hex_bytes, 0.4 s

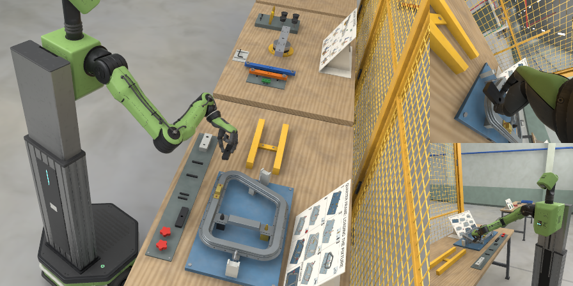R 161 1279 1517, 4 83 -56, 94 -22 -26, 13, tips 16 27 124, 15 65 126, 7 45 63, -11 43 56. Base. Camera 1403, 5 63 77, 100 -8 0

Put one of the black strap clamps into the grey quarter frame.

800800800800800800FFF800800800800800800800800800800800800D9E77A583
